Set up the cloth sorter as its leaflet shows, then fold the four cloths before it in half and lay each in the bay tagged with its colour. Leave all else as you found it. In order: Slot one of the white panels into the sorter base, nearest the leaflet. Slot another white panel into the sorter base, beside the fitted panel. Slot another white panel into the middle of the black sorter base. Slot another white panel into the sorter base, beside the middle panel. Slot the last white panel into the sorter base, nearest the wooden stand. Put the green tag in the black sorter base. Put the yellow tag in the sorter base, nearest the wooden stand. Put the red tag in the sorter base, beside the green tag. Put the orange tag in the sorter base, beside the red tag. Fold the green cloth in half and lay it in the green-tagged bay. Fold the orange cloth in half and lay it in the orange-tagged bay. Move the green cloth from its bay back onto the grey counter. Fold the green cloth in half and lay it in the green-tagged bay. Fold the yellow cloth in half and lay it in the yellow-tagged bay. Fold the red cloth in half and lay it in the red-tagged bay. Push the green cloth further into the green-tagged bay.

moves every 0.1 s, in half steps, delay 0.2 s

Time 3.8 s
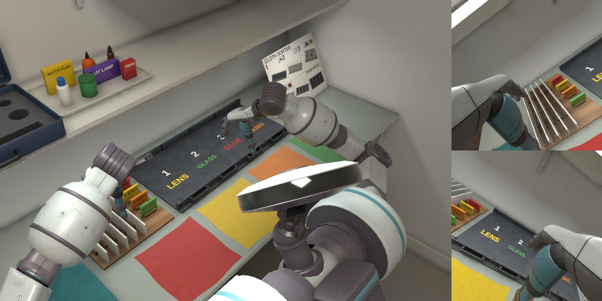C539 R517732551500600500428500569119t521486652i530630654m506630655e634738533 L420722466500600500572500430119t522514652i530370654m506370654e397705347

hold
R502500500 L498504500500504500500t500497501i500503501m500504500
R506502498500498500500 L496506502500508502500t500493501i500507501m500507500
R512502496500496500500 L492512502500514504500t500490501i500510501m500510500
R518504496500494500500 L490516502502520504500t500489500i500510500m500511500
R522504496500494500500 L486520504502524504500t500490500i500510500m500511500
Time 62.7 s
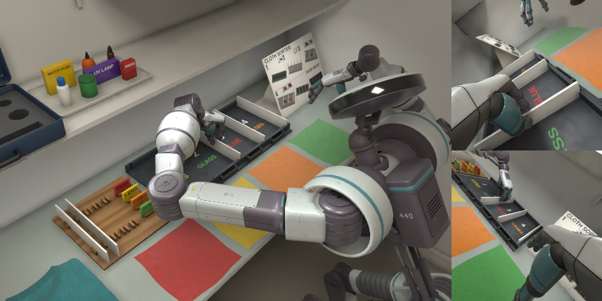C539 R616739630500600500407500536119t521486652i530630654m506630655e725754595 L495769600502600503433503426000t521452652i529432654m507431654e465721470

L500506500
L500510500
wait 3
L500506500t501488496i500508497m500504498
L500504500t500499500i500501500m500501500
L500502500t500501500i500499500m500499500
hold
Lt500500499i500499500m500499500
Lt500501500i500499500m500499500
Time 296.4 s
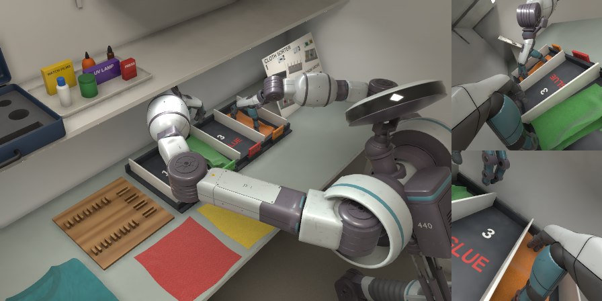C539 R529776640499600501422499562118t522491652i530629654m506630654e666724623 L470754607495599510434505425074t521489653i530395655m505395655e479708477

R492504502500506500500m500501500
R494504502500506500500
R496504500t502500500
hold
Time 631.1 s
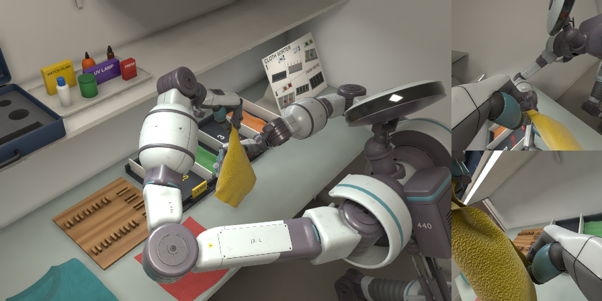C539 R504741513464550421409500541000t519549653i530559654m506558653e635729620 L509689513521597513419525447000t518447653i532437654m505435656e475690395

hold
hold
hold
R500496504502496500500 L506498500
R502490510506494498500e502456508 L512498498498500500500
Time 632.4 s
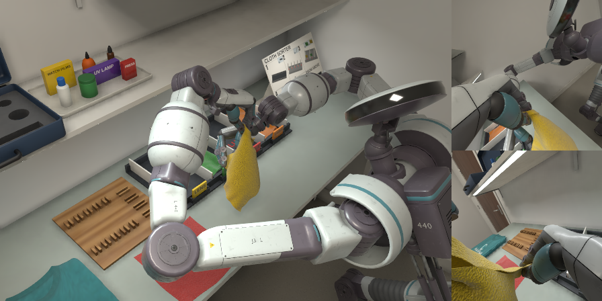C539 R507732522480564426403498525000t519549653i530559654m506558653e638701623 L520688511520597510420522444000t518447653i532437654m505435656e475688394

R514470530520482498500e508468498 L538500498496498500500
R516470530520482498500e508474498 L538502500496496500500
R518476528520482498500 L538506504496496500500
R518476528520484502500 L538504508498496500500
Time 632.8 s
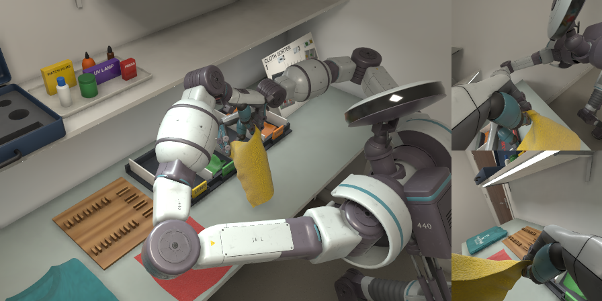C539 R510726529490574434401497512000t519550653i530560654m506558653e640691623 L528688510520598507421520442000t519447653i532437654m505435656e475686395

R522486528520486502500 L540510510496496500500
R524484530522486504500 L540510514
R524486528522484504500 L540512516498496500500
R524490526522484504500 L538512518498496500500
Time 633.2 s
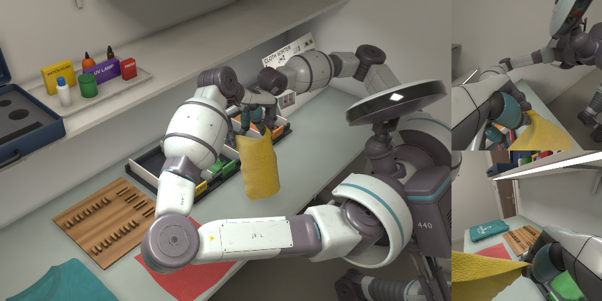C539 R514721536495583445400494500000t519550653i530560654m506558653e643688623 L536689512520598504423518439000t519447653i532437654m505435656e475684397

R526492526522486504500 L538514518498496500500
R528492528520486506500e526486500 L538514520498496500500e498486520
R528492526520486506500 L538514520498496500500
R528492526522486506500 L540514520500496500500
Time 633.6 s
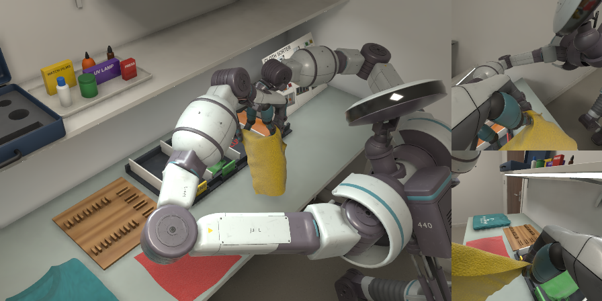C539 R520720543497591458401491488000t519550653i530560654m506558653e648687623 L544692516519598503425517436000t519447653i532437654m505435656e474683402

R526490526522486506500 L538514520500496500500
R526494526522486506500 L538514520498496502500
R526494528522488506500 L538514520498496500500
R528494528522486506500 L538514520498496500500e500482526
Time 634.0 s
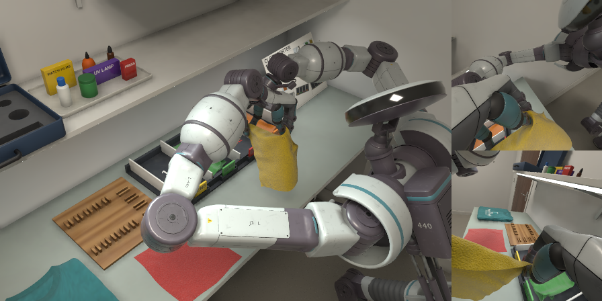C539 R525718549495596472403488477000t519550653i530560654m506559653e653685623 L552695521519598502426516434000t519447653i532437654m505435656e473680408

R528494526520486504500 L538514520498496500500
R528494526520486504500e528490498 L540514520500496502500
R530494530520486506500 L540516522500496502500
R530494530518486506500 L540516524500496502500
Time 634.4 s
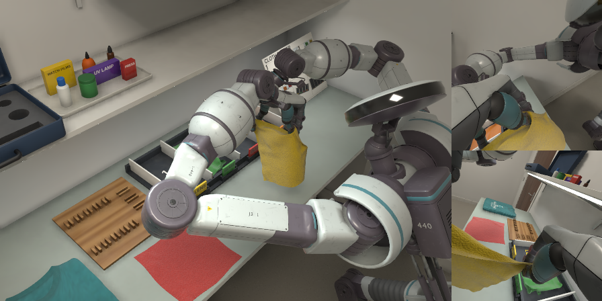C539 R531717556492599487407488466000t518550653i530560654m506559653e659684624 L560698525518598501428514432000t519447653i532437654m505435656e473676415

R530496532516486504500 L540514526500496500500
R530498532514486502500 L540514526500496500500e506478540
R528500532512488500500 L540516526500496502500e506474540
R528500532510490500500 L540514526e508474542
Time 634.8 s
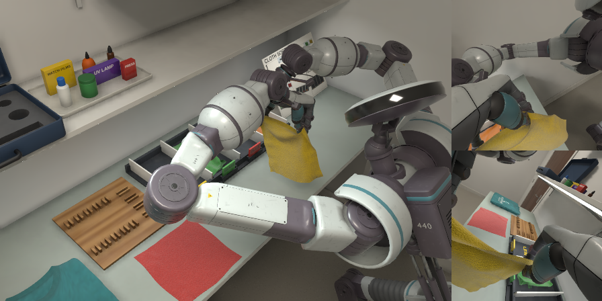C539 R537716563488599499412489455000t518550653i530560654m506559653e667684623 L568701531517599501430513430000t519447653i532437654m505435656e473673424

R528500532508490500500 L538514526500498500500
R528500534506488500500 L536516528502496502500
R526502536504488498500 L536516530
R526504536502490496500 L538514530
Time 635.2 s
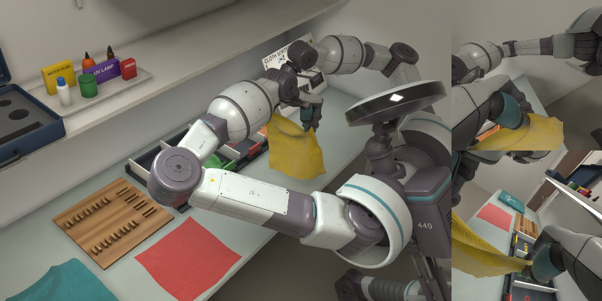C539 R543716569487599504416491447000t519550653i530560654m506559653e673686623 L576704537515599501431511428000t518447653i532437654m505435656e474668433

R526502534502490496500e524506496 L538514530502498500500e516478548
R526502536502490498500e524504496 L536514530502498502500e518474546
R526502534502490498500e522506496 L538514528502498502500e518476546
R526502534502490498500 L538514528502498502500e518478546
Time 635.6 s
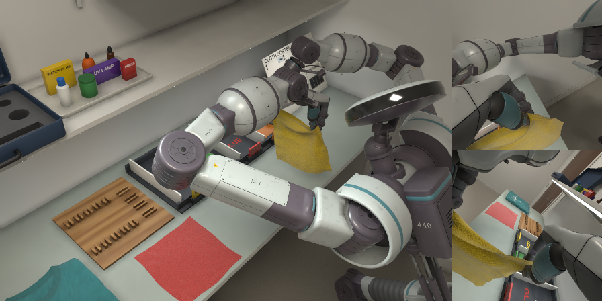C539 R549716577488599506420494440000t518550653i530559654m506559653e679688623 L583708545514599502432511428000t518447653i532437654m505435656e477664444

R524502534502490496500 L538514530502498502500e520476546
R524502536502492496500 L536514530e522476546
R526502536502490498500 L538516528500498502500e522478546
R526502536502490498500 L538516528502496502500e524480546
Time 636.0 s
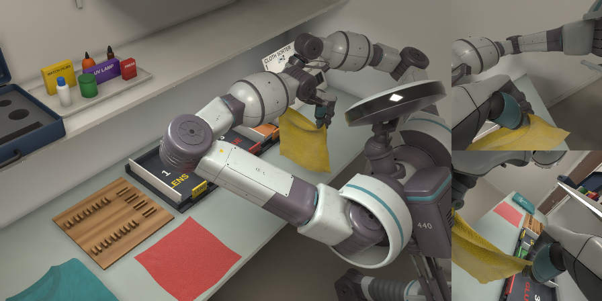C539 R555716583489599506425496434000t518550653i530559654m506559653e684690622 L590711552512599504432511427000t518446653i532437654m505435656e480659454

R526502536502490496500 L540516528e526480546
R524500536502490496500 L538514528502498500500e528478544
R520502532502492498500 L534514524e526482540
R516502528502494498500 L528510520500498500500t507473489e522486534
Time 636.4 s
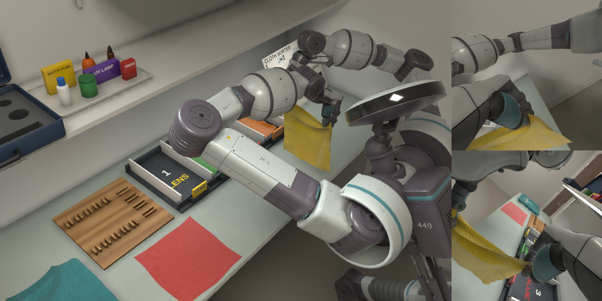C539 R561717590490599507430498429000t518550653i530559654m506559653e689691621 L598714559510599505433510426000t517446653i532437654m505435657e485655464

R512500522502494498500 L522510512500498502500e516490526
R508500516 L516506508e512494518
R502500510 L510504502
hold
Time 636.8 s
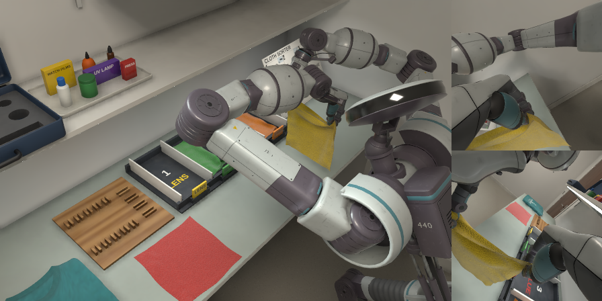C539 R565717595491599508433499426000t518550653i530559654m506559653e692692621 L602716563508600505434510426000t515444652i532438654m504432658e489652472

hold
hold
hold
hold
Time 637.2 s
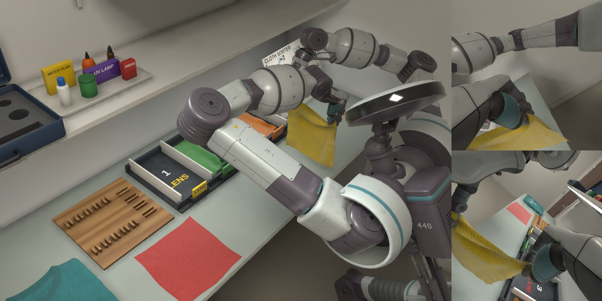C539 R565717596491599508433500426000t518550653i530560654m506559653e692692621 L603716564508599506434510426000t515444652i532438654m504432658e490652473

hold
hold
hold
hold
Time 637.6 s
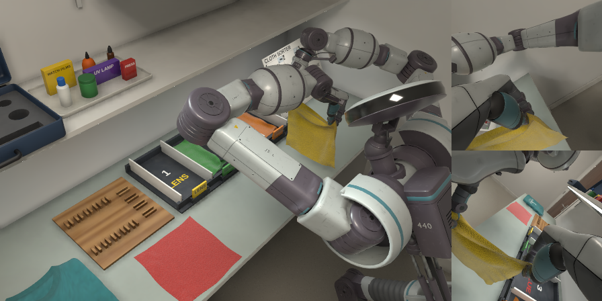C539 R565717596491599508433500426000t518550653i530560654m506559653e692692621 L603716564508599506434510426000t515444652i532438654m504432658e490652473

hold
hold
hold
hold
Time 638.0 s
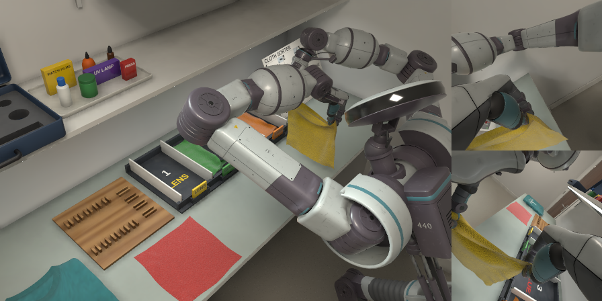C539 R565717596491599508433500426000t518550653i530560654m506559653e692692621 L603716564508599506434510426000t515444652i532438654m504432658e490652473

hold
hold
hold
R494504504 L502504498500500500500
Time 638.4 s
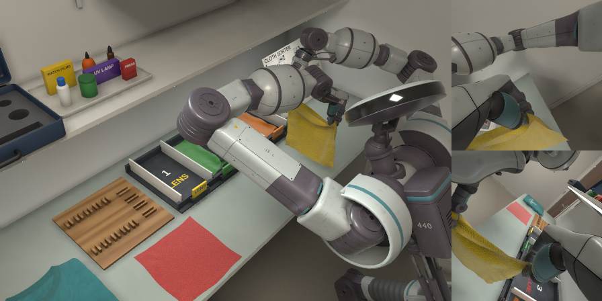C539 R565717596491599508433500426000t518550653i530560654m506559653e692692621 L603716564508599506434510426000t515444652i532438654m504432658e490652473

R492508504 L500510498502498502500
R492516504498498498500 L496516500504498504500e500500500
R490520504 L494520500506500506500e496512504
R488526504 L490526502508500508500e490524506
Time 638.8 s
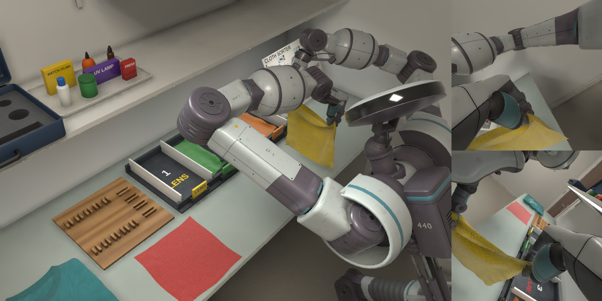C539 R565718596491599508433500425000t518550653i530559654m506559653e692693621 L602718564507600507434510425000t515444652i532438654m504432658e490651473

R486530504 L486530504510498508500e494518504
R486532502500502498500 L486532500508498508500e494508498
R486532496 L486532496506498506500
R486532492500500498500 L484532492506498504500
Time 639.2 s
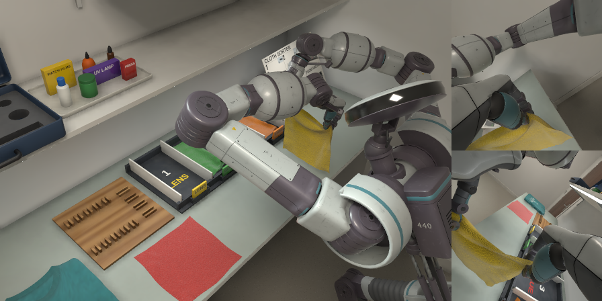C539 R563724596492599507434500425000t518550653i530559654m506559653e691694621 L600723566501599513434511426000t516444652i532438654m504432658e489655474

R484530490502500498500 L482532490
R482530486502500496500 L482530486502500500500
R480528482502500496500 L482528484502500498500
R480528480502500496500 L482526482502500496500
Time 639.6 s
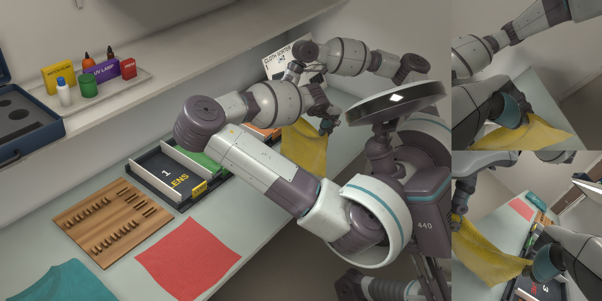C539 R560730595494599508433502426000t518550653i530559654m506559653e688696622 L596730564499599516434511425000t516444652i532438654m504432658e487657472

R482526480504500498500 L480526480500500496500
R482524480504500498500e478496504 L480526480500502496500e480522472
R482524480504500496500 L482524478500502496500
R480522480502500496500 L482522478500500494500
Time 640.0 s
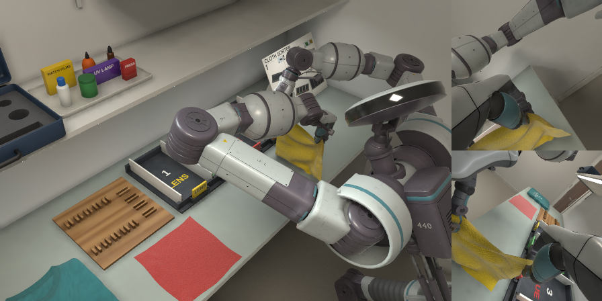C539 R556736590496599510434505425000t518550653i530559654m506559653e683697623 L593736560501599517434514426000t516444652i532438654m504432658e483663468

R480524480502500496500 L480524480
R480524480504500496500 L480524480498500496500
R480524478504500496500 L482524480500502494500
R480524478502500496500 L482524478500502494500
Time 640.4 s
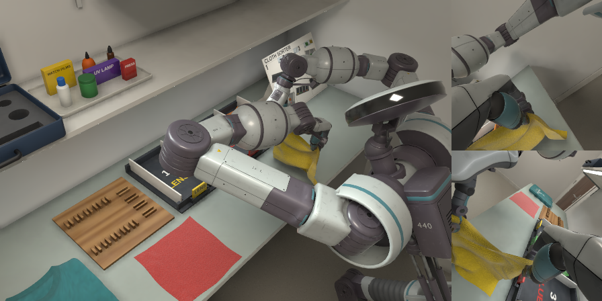C539 R552741586500599512434509426000t518550653i530559654m506559653e677697624 L589741555504598517435516426000t516444652i532438654m504432658e479669461

R480524480502500496500e472498504 L480524478500500496500
R480524480504500496500e470494502 L482524478500500496500e486522466
R482522480504500496500 L482524480500500494500e488518466
R480520478 L482522480e488516466
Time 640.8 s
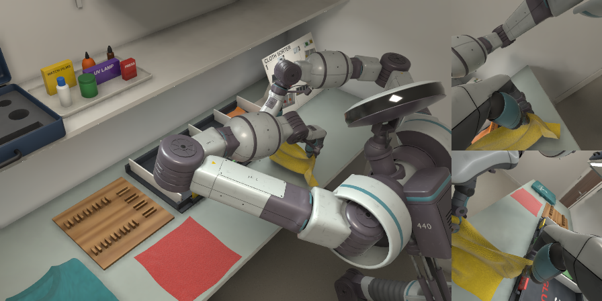C539 R548747582503599514434513426000t518550653i530560654m506559653e671697625 L585746551508598518435518427000t516444652i532438654m504432658e475675454

R482526478502500496500 L482526478498502496500
R480524480504500496500 L482524480500502494500
R480524480504500496500 L482524480500500494500
R480524478504500496500 L480524478500500494500
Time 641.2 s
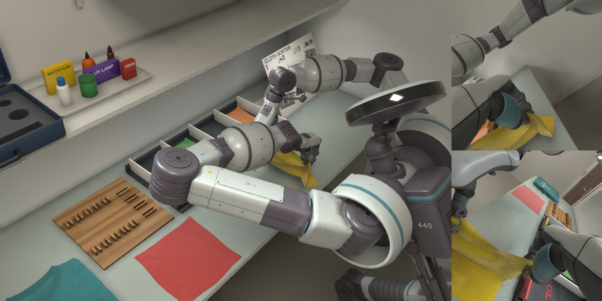C539 R545751577505598517434516426000t518550653i530560654m506559653e664697625 L581751547511598518435521427000t516444652i532438654m504432658e473679447

R480522480504500496500 L480524478
R480522480502500496500 L482524478498500496500
R480522480502500496500e464496498 L482524480498500494500
R480524480502500496500 L482524480500502494500
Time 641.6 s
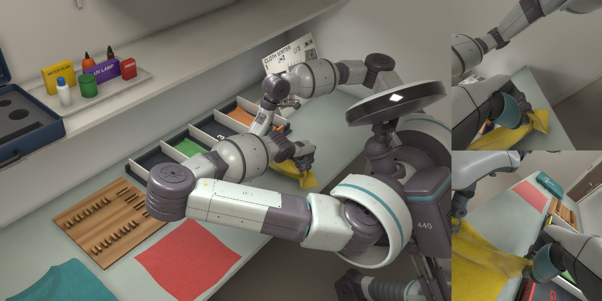C539 R541757572508598519435520427000t518550653i530560654m506559653e656698625 L577756542515597518435523427000t516444652i532438654m504433658e471685438

R480522480504500496500 L482524478500502496500
R480524478 L482524478500500496500
R480522478504500498500 L482524478500500494500
R480524480504500496500 L482524478e498514462
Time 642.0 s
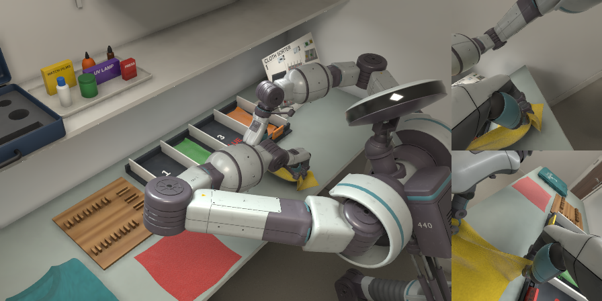C539 R537762568512597521435524428000t518550653i530560654m506559653e649698624 L574761537518597518436526428000t516444652i532438654m504433658e470689431

R480524480502500496500 L482524478498502496500e498506466
R480522480502500496500 L482522478500502494500
R480522478504500496500 L480522478500500494500
R478518476e460496492 L480518476500500496500
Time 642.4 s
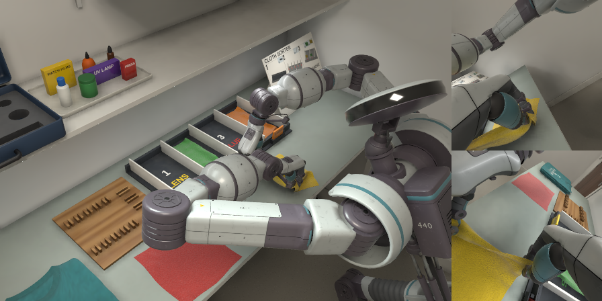C539 R533767563514596523436527428000t518550653i530560654m506559653e641699623 L570766533522596518436528428000t516444652i532438654m504433658e469692423

R478516476502500498500 L480518474500500496500
R478514476502498496500 L480518474500500496500
R478514474504498496500 L480516474500502496500
R478514474504500498500 L480514472500502496500
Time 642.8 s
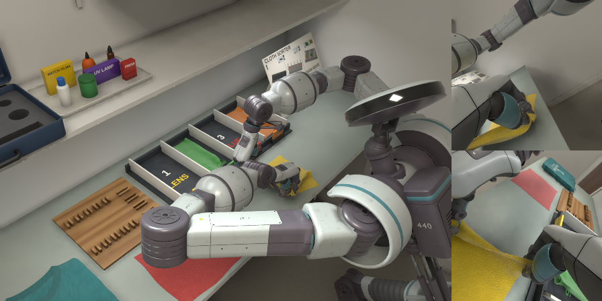C539 R529770558516595525436530429000t518550653i530560654m506559653e633699622 L566770528525595519437531429000t516444652i532438654m504433658e470697413

R478512474 L478512472500500496500e508518448
R480510476502500498500 L480510476500500496500e508514454
R482508480 L486508480
R486506486502500498500 L490508484500500498500
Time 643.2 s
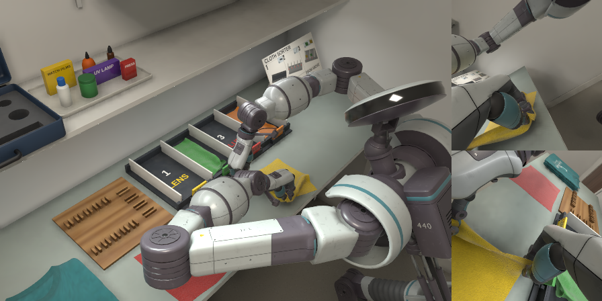C539 R525773552518595527437532429000t518550653i530560654m506559653e624700619 L561773522527594520438533429000t516444652i532438654m504433658e472702402

R490504492 L492506490500500498500
R496500496 L496504494
hold
hold
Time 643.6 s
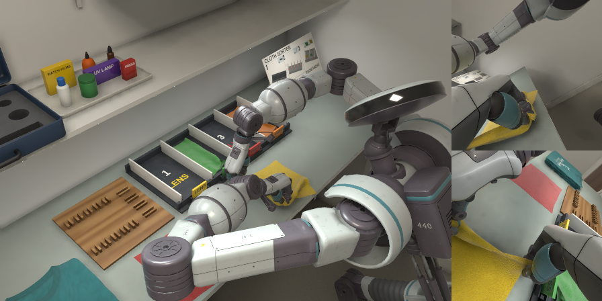C539 R522775549519594529438534430000t518550653i530560654m506559653e619700617 L559774519529594520438534429000t516444652i532438654m504433658e473704396

hold
R498500502
R496500500 L498500498500500500500
R492498498 L496498498
R488498496502498502500 L492498496502500502500
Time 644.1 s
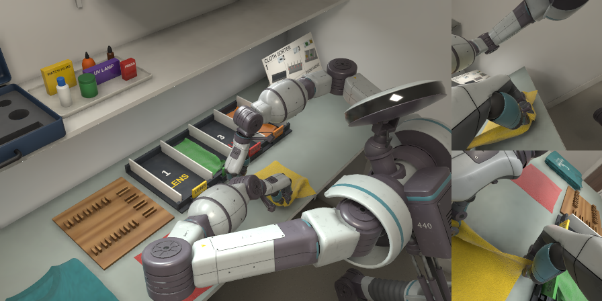C539 R522775549519594529438534430000t518550653i530560654m506559653e619700617 L559774519529594520438534429000t516444652i532438654m504433658e474705395

R484498492e484492494 L486500496504498504500
R480498488502498502500e476490490 L482500494504498504500
R474498486502498504500 L478498490504498504500
R472500484504500504500 L476500488504498504500
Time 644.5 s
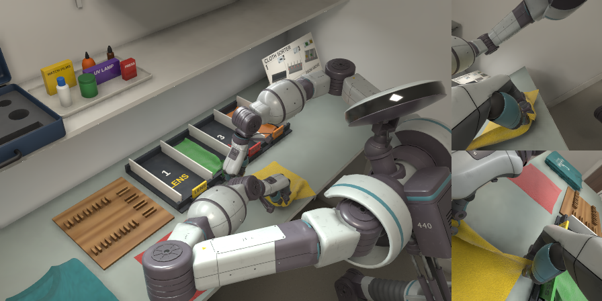C539 R520775548518594529438534429000t518550653i530560654m506559653e617700616 L557774518527594522438534430000t516444652i532438654m504433658e474705393

R474500480 L478500488502498504500
R476498478502498502500 L478500486502498502500
R476500478 L480500484
R476502478 L480502482
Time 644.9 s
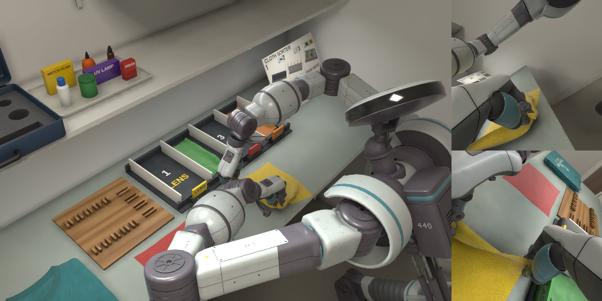C539 R515774544516594531437534430000t518550653i530560654m506559653e611699614 L552774516524594525438534430000t516444652i532438654m504433658e477705386

R476502476e472494486 L480502482
R478500476 L480502482500500502500
R478500476 L482500480
R478502476 L482500480
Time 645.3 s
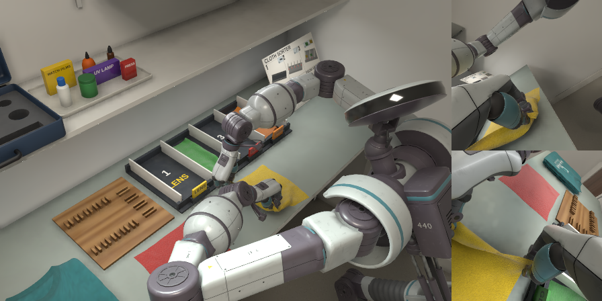C539 R510775539515594532438534429000t518550653i530560654m506559653e605699611 L548774512524594526438535430000t516444652i532438654m504433658e480707379

R478502476 L482502480
R480500476 L482502482
R482500480 L484502484
R486500484 L488500488
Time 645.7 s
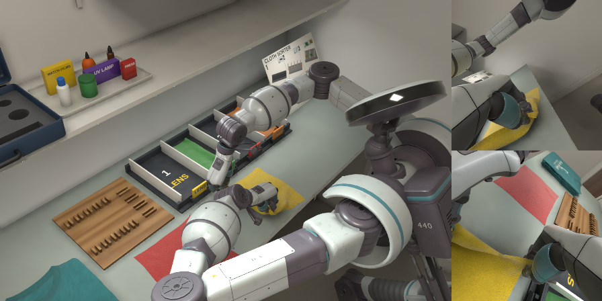C539 R505775534515594532438534429000t518550653i530560654m506559653e599699607 L544774508523594526438534430000t516444652i532438654m504433658e483707373

R490500490 L492500490
R494500494 L494500494
hold
hold
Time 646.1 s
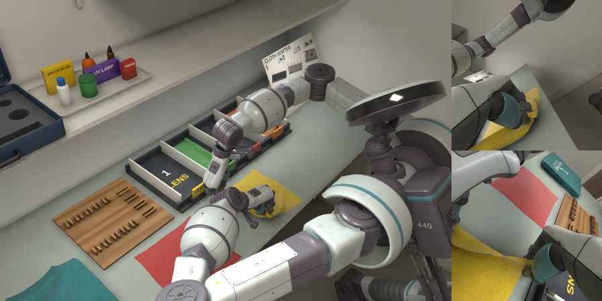C539 R502775531515594532438534429000t518550653i530560654m506559653e595700605 L542774505523594526438534430000t516444652i532438654m504433658e485708369

hold
Rt505522491i499488494m500496497 Lt508479492i497510495m502512493
Rt504506497i500503500m500508501 Lt507498498i498496500m501500496
Rt503489500i500515501m500517501 Lt506515501i499482501m501486499
Rt503482501i499521500m499521501 Lt506524501i500474502m501484497
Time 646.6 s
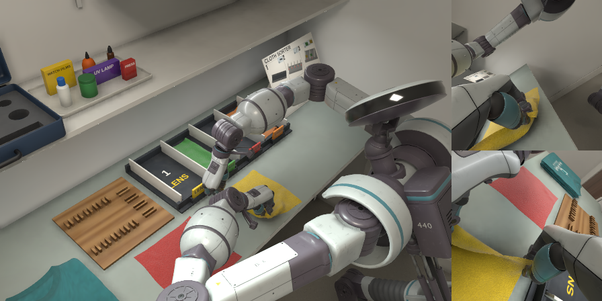C539 R502775530515594532438534429000t518551653i531560654m506559653e595700604 L541774505523594526438534430000t516444652i531438654m505432658e485708368

Rt503479502i498520500m500516501 Lt506526501i499478500m501483498
Rt501488501i499512500m500509501 Lt501517500i499490499m500492498
Rt500496500i500504500 Lt500507500i500499499m500497500
Rm500502500 Li500502500
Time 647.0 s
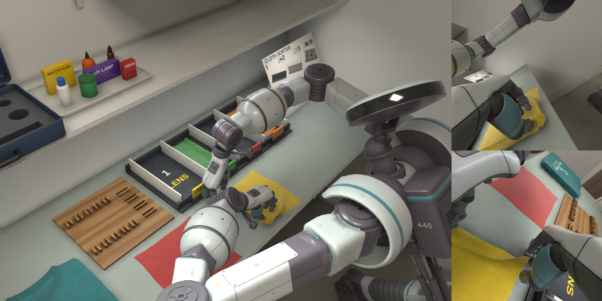C539 R502775530515594532438534429023t522536653i530580654m505579654e595700604 L541774505523594526438534430028t522464653i530414655m506416654e485708368

hold
Lt500499500
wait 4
R498500498
R496498496 L500496498
R492496492498500502500 L498490496
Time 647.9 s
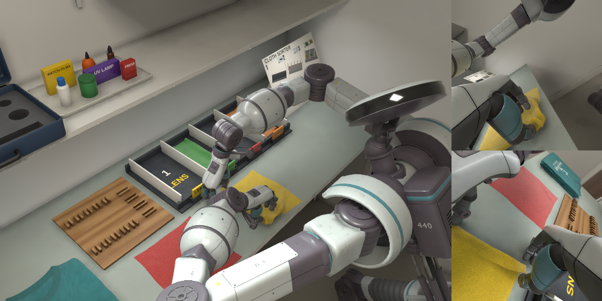C539 R502775530515594532438534429031t522532653i530584654m506583655e595700604 L541774505523594526438534430036t522470653i530414655m506413654e485708368

R490494490e494496496 L496484494
R488494486496500504500e494496496 L496482494498500502500
R486490484494500504500 L494478492
R488486486494500506500 L492476492498500502500e506488488
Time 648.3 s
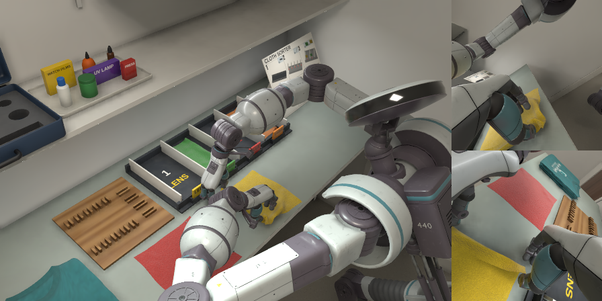C539 R501774529514594531438533429031t522532653i530584654m506583655e594700604 L541773504523594525438534430036t522470653i530414655m506413654e486707367

R492480490494500506500 L492474492496500502500e504484492
R498476492494500506500 L494476494496500502500
R500472494492500506500 L494478494496500502500
R502472494492500506500 L492480494498500502500
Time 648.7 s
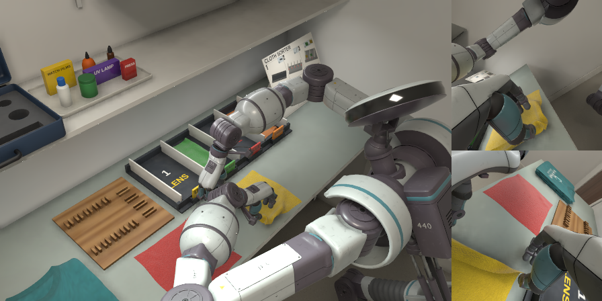C539 R498771525511596527437528428031t522532653i530584654m506583655e593700604 L539768502521595524437532429036t522470653i530414655m506413654e487705365

R502472494492500506500 L492478494498500504500
R502474494494502504500 L494478496
R502472496494502504500e514492508 L494478496496500502500
R504472496492500506500e518492510 L492480494496500502500
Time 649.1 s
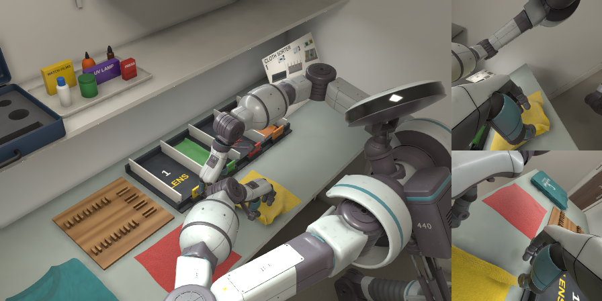C539 R498766524507597522435521426031t522532653i530584654m506583655e596700606 L538763501519596522437529428036t522470653i530414655m506413654e488704363

R504472496492500506500 L492480494
R502476496494500504500 L494480496498500502500
R500478496494500504500 L494482496498500502500
R500484496494500504500 L494488496498500502500
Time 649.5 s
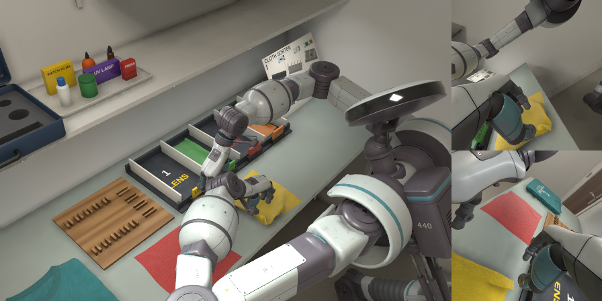C539 R499760523503599516434515426031t522532653i530584654m506583655e599699607 L536758500518596520436527428036t522470653i530414655m506413654e489703362

R502488498 L496490498498500502500
R502492498498500502500
R500496498
hold
